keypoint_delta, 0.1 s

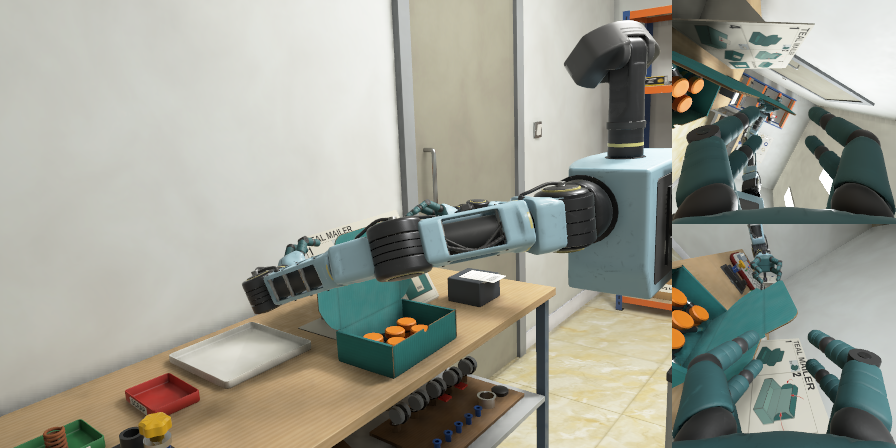R 194 336 1528, -86 0 -51, -24 -88 40, 50, tips 19 -33 131, 19 33 131, -19 33 131, -19 -33 131. L -68 336 1241, 42 0 91, -42 -89 20, 50, tips 19 33 131, 19 -33 131, -19 -33 131, -19 33 131. Base. Camera 607, -2 20 98, 100 7 0

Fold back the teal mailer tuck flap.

R484500488508503492503495494t500500500i500500500m500500500r500500500 L510500516510500497508500495t500500500i500500500m500500500r500500500 B500500500
